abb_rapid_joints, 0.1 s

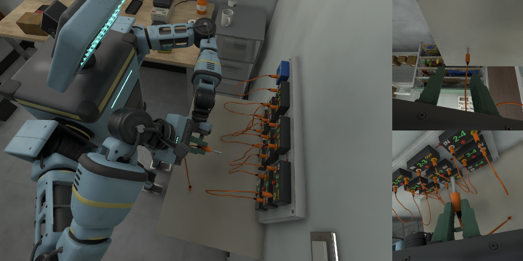R joints 117 51 -69 127 83 -87 90, 420 -166 424, 65 24 -72, -7 -93 -37, 12. L joints 101 29 -104 112 100 -33 150, 367 -56 155, -5 -71 -70, 97 -21 14, 40. Torso joints 511. Base. Camera 449 -366 896, -10 46 -88, 98 22 0
T_ROB_R: MoveAbsJ [117.3,51.2,-68.7,126.8,83.3,-87.3,89.6], vmax, fine, tool0;
T_ROB_R: g_MoveTo 12.3;
T_ROB_L: MoveAbsJ [100.6,28.6,-104.2,112.1,99.9,-32.9,149.7], vmax, fine, tool0;
T_ROB_L: g_MoveTo 39.6;
Set_torso [510.5];
Set_base [0.0,0.0,0.0];

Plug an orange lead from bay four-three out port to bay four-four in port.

T_ROB_R: MoveAbsJ [119.5,48.5,-65.0,120.1,88.6,-87.3,84.4], vmax, fine, tool0;
T_ROB_R: g_MoveTo 0.0;
T_ROB_L: MoveAbsJ [97.2,25.2,-100.4,106.1,107.7,-35.0,147.0], vmax, fine, tool0;
T_ROB_L: g_MoveTo 42.6;
